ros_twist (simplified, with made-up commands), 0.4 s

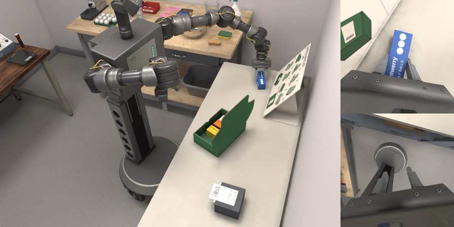R 247 -8 141, 0 0 -100, 62 -79 0, 50. L 548 586 34, 23 -35 -91, -84 -55 0, 44. Base. Camera 1085 -848 1292, -48 50 -72, 79 61 -11

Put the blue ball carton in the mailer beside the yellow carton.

right_twist: {linear: {x: 0.000, y: 0.000, z: 0.000}, angular: {x: 0.00, y: 0.00, z: 0.00}}
right_gripper: {position: 0.050}
left_twist: {linear: {x: -0.001, y: -0.002, z: 0.056}, angular: {x: 0.00, y: 0.00, z: 0.00}}
left_gripper: {position: 0.033}
cmd_vel: {linear: {x: 0.000, y: 0.000}, angular: {z: 0.000}}
